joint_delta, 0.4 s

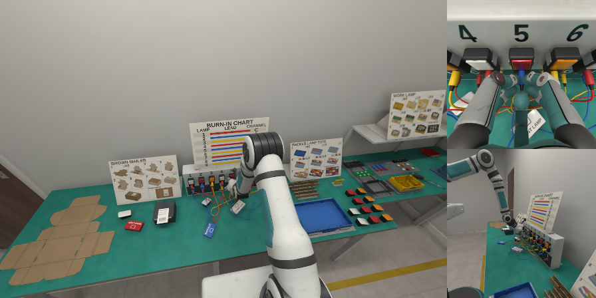R joints -1 53 112 1 -33 144, 688 6 144, 73 0 -68, -55 -58 -59, 20, tips 0 -17 147, 16 -5 147, 11 13 143, 12 -17 93, -15 -6 143. Torso joints 834. Base. Camera 27 174 1010, 76 -12 -64, -16 -99 0

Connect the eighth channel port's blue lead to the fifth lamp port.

R500500500500500500499t500500500i500500500m499501503r501499500l500501503 B500500500
